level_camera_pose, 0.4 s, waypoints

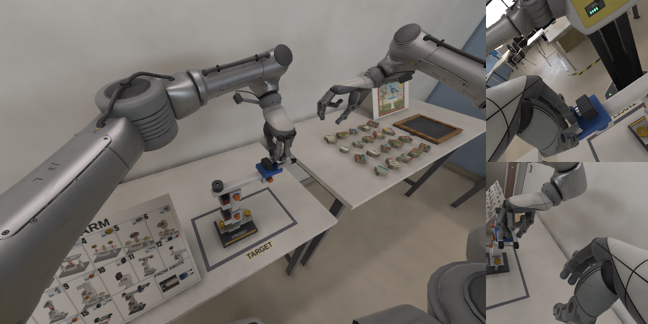R 305 286 556, -23 96 -14, -93 -18 31, 38, tips 14 23 134, 25 78 135, 7 77 136, -11 43 72. L 99 345 423, 4 100 -4, -45 5 89, 12, tips 16 -35 135, 26 -62 136, 7 -63 135, -11 -46 60. Base. Camera 637, 0 66 75, 100 0 0
R576571389477596486407482531038t500500500i500500500m500500500r500500500 L525586356504600496455505589012t500500500i500500500m500500500r500500500 B500500500

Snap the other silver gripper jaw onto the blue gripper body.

R576571389477596485407482531038m500501500r500500499 L525586356504600496455505589021t500503499i500492500m500494500r500503509
